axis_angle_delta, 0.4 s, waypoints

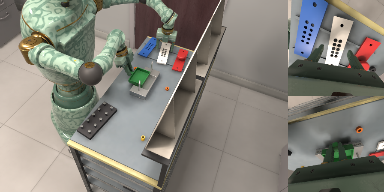R 435 11 62, 37 0 -93, 0 100 0, 15. L 523 296 52, -1 1 -100, 98 21 0, 76. Base. Camera 845 -808 984, -23 59 -77, 91 41 4

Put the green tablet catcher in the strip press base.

right position: 0.0 0.0 -1.5; gripper: 1.0
left position: 0.0 0.0 0.0; gripper: 7.5
base: 0.0 0.0 0.0
